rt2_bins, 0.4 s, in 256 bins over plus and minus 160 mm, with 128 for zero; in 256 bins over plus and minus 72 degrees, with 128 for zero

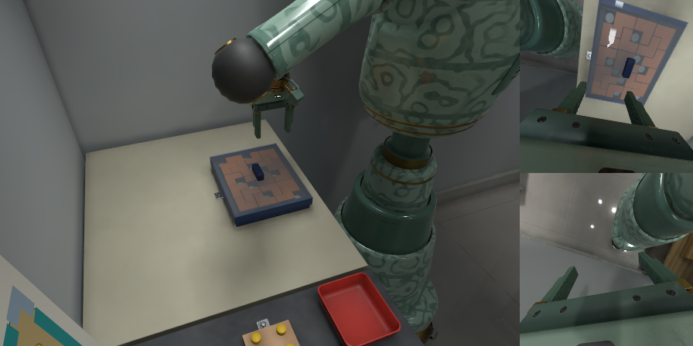R 131 -282 784, -26 4 -96, 3 100 3, 110. L 268 262 902, 1 0 -100, 53 85 0, 69. Base. Camera -202 898 1410, 48 -60 -64, -78 -63 0

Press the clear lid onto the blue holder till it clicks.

1 128 128 128 128 128 128 0 128 128 128 128 128 128 94 128 128 128
